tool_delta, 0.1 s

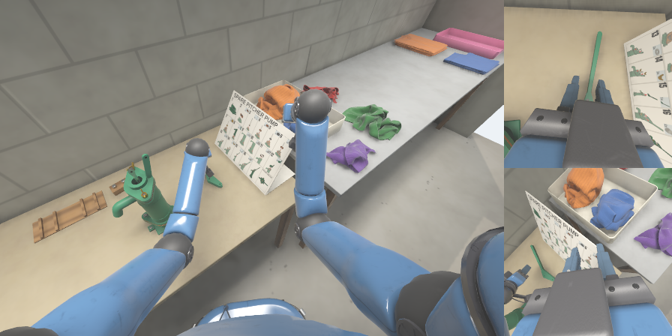R 138 425 561, 0 69 72, 100 4 -4, 33. L -235 665 602, -25 79 56, 91 -1 41, 34. Base. Camera 786, 0 78 63, 100 0 0

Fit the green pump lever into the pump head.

R500500500500500500500 L475513533499503503500 B500500500
